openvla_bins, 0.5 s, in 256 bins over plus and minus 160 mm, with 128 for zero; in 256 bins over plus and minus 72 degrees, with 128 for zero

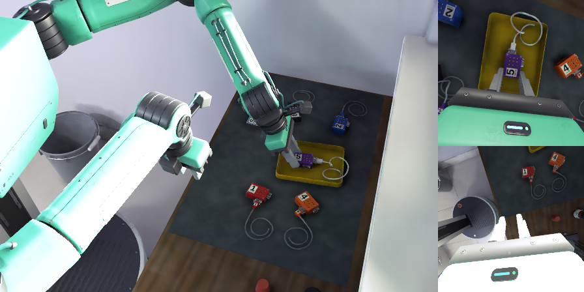R -59 49 924, 16 46 87, 90 31 -32, 26. L 203 29 1203, 50 66 56, -23 73 -65, 34. Camera 941, -4 -67 -74

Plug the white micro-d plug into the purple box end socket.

128 128 128 128 128 128 59 128 127 127 128 128 128 125
